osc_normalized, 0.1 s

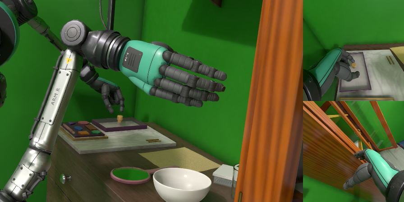R 487 -360 1190, 98 5 -18, 4 -100 -3, 96, tips 15 -12 123, 21 106 124, 4 106 125, -13 107 122, -28 104 102. L 464 655 862, 32 -44 -84, -80 -60 1, 20, tips 15 -22 125, 15 -72 126, 6 -43 73, -9 -40 66, -21 -39 59. Base. Camera 260 -1123 1312, 18 96 -22, 98 -16 10

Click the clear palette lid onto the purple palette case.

[0.000, 0.000, 0.000, 0.000, 0.000, 0.000, -1.00, 0.000, 0.000, 0.000, 0.000, 0.000, 0.000, 0.000, 0.000, 0.000, 0.000, 0.000, 0.000, 0.000, 0.000, 0.000, 0.019, 0.017, -0.011, 0.000, 0.001, 0.014, 0.58, 0.000, 0.000, 0.000, 0.000, 0.000, 0.000, 0.000, 0.000, 0.000, 0.000, 0.000, 0.000, 0.000, 0.000, 0.000, 0.000, 0.000, 0.000]
